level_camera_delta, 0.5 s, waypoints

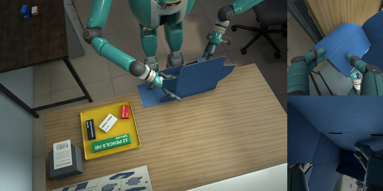R 110 953 548, 82 54 -20, 6 27 96, 100, tips 0 -60 145, 12 57 147, -12 58 147. L 267 910 692, -33 73 -60, -14 -67 -73, 55, tips 0 37 145, 12 -34 147, -12 -36 147. Base. Camera 1774, -5 88 48, 100 6 0

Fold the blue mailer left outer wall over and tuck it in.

R500512502497500502502t500502501i500509499m500501500 L493509492525506482499t500500500i500500500m500503500 B500500500
